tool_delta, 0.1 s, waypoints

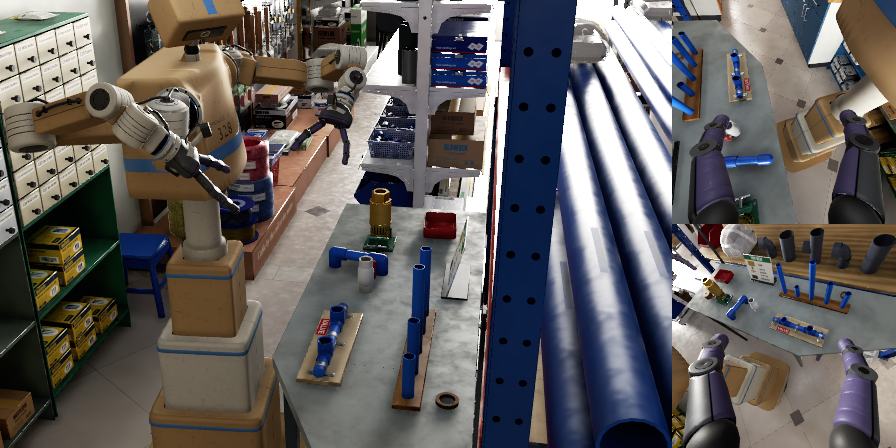R -229 601 1527, 67 67 32, 22 23 -95, 126, tips 0 -74 146, 0 74 147. L -51 692 2001, -38 65 -66, -91 -13 39, 126, tips 0 75 146, 0 -74 147. Base. Camera 1899, 0 41 91, 100 1 0

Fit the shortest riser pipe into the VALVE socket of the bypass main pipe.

R499501499500500500500 L501500501500500500500 B501443468
